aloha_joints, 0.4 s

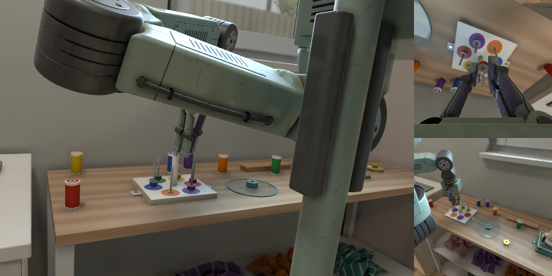R joints -91 99 67 143 79 92 106, 536 98 122, 23 8 -97, -34 94 0, 18. Torso joints 617. Base. Camera -125 406 280, 87 -47 -18, -46 -88 9
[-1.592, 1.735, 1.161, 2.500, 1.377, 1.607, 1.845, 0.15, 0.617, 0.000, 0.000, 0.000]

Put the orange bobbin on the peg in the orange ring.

[-1.683, 1.680, 1.209, 2.503, 1.442, 1.607, 1.948, 0.12, 0.617, 0.000, 0.000, 0.000]
